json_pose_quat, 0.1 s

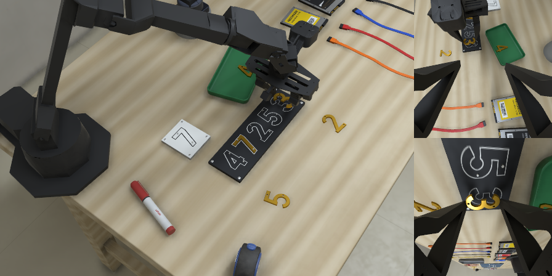R 340 -65 836, -2 27 -96, -100 -8 0, 48. L 283 90 975, 1 -66 -75, -99 9 -10, 66. Camera 705 -654 1645, -42 40 -81, 74 67 -5
{"right": {"position": [0.340, -0.065, 0.836], "rotation": [0.095, -0.729, 0.670, 0.101], "gripper": 0.048}, "left": {"position": [0.283, 0.090, 0.975], "rotation": [0.229, 0.617, -0.703, 0.271], "gripper": 0.066}}

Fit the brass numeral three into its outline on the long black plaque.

{"right": {"position": [0.339, -0.064, 0.834], "rotation": [0.099, -0.728, 0.670, 0.102], "gripper": 0.038}, "left": {"rotation": [0.228, 0.617, -0.703, 0.270]}}
